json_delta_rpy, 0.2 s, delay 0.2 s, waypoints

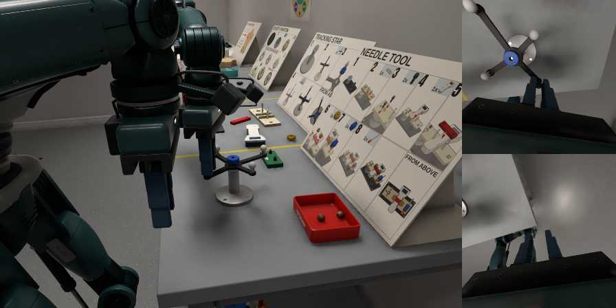R 361 -287 147, 0 -1 -100, 0 -100 1, 26. L 414 -72 96, -1 -1 -100, -25 -97 1, 12. Base. Camera 424 -627 361, 5 91 -40, 100 -7 -4

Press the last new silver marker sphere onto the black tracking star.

{"right": {"position": {"x": -0.1, "y": 0.1, "z": 0.5}}, "left": {"position": {"x": 0.0, "y": 0.0, "z": -4.0}, "rotation": {"roll": -0.2, "pitch": -0.6, "yaw": 0.6}, "grip": 0.24}, "base": {"forward": 0.3, "left": -0.5, "turn_left": 0.0}}
